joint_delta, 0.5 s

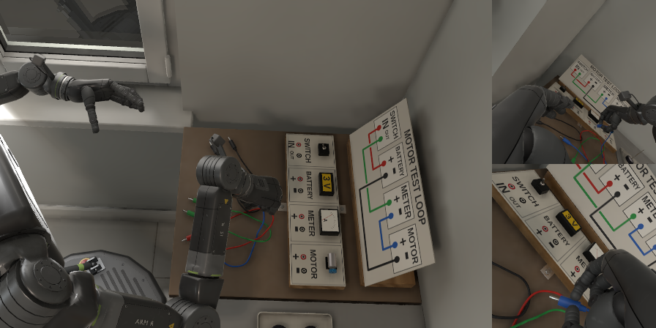R joints 39 22 -42 104 8 -102 54, 505 -163 87, -3 -9 -100, 95 -31 0, 1, tips 17 34 107, 19 55 109, 6 45 63, -10 43 56, -22 42 51. L joints -30 36 12 131 107 -36 15, 310 166 190, 7 -99 -15, -100 -7 -6, 96, tips 15 12 123, 21 -106 124, 4 -106 125, -13 -107 122, -28 -104 102. Torso joints 320. Base. Camera 132 -564 1202, 31 40 -86, 84 -54 6

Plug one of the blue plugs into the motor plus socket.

R569591370483462476313499t501508496i502490494m500500500r500500500l500500500 L500501500501500500501500
